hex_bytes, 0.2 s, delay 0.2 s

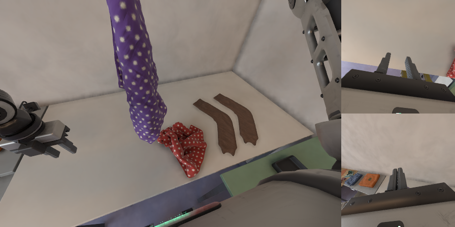R -85 -150 299, -66 27 70, 73 0 69, 2. L -343 365 158, 0 100 1, 96 0 29, 40. Base. Head -17 49. Camera 1346, 0 75 66, 100 0 0

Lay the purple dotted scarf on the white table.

800800800800800800F5E86E84C78E76C8F5908965800800800800800
